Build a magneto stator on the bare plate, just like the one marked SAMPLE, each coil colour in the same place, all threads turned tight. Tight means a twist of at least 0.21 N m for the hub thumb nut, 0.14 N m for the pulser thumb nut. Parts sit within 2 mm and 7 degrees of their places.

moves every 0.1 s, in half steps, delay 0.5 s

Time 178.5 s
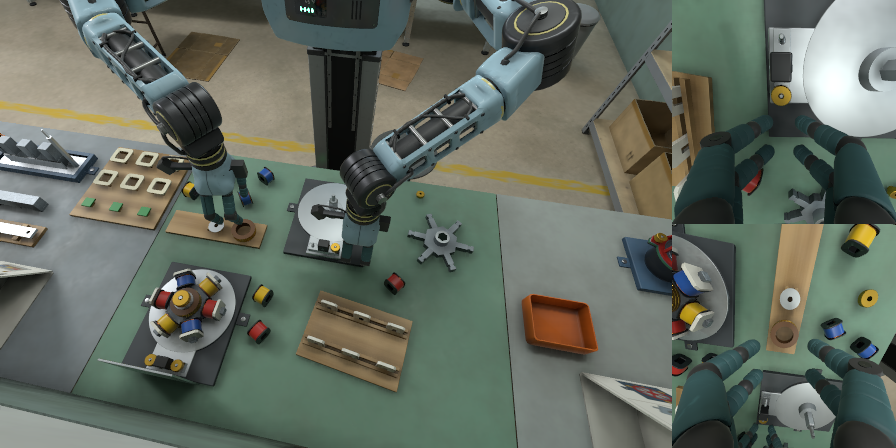C559 R449634343500600500502500600048t519468631i519532631m481532631r481468631e400568402 L511652330499600500519501598021t519518631i519481631m481482631r481519631e572567366

L552500536t499491499
L490500559
L432498538t500499500
L413496502
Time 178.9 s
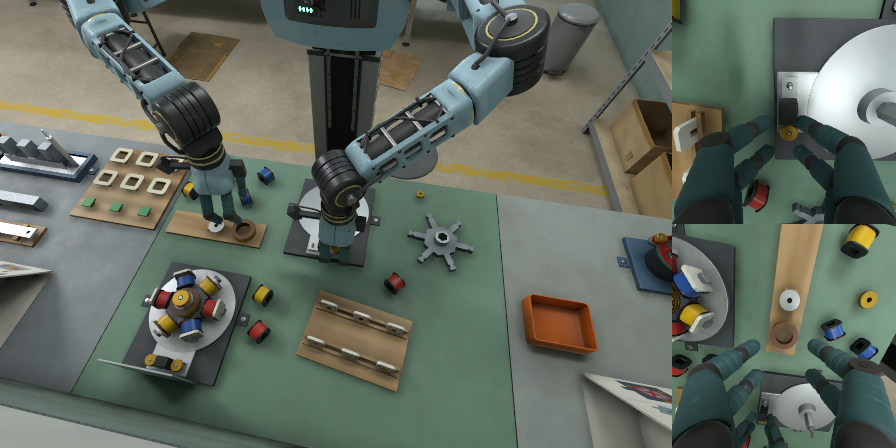C559 R448634344501600500502500600048t519468631i519532631m481532631r481468631e400568402 L503652326500600500519500598028t519525632i519481631m481482631r481519631e565570365

L452498463
L510500447i500506498
L569498467i500502499
L590500502
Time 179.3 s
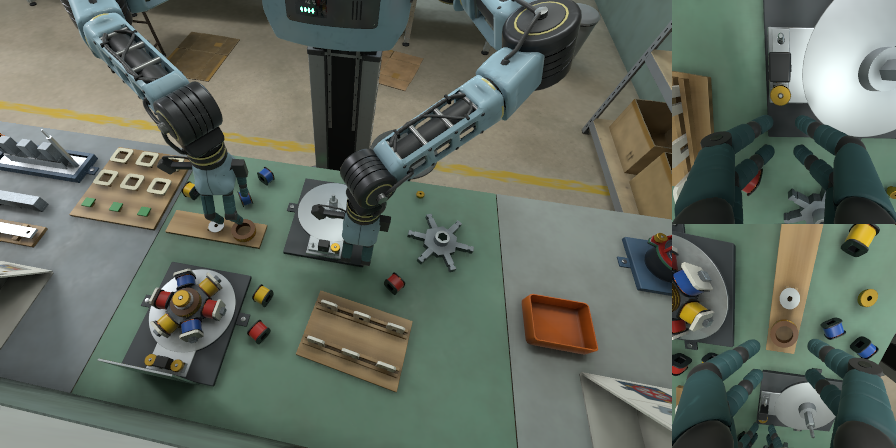C559 R449634343500600500502500600048t519468631i519532631m481532631r481468631e400568402 L511652330499600500519501598021t518518631i519481631m481482631r481519631e572567366

L552500536t499491498
L489502557t500496499e507482503
L432498538t500499500
L413496502t500501500
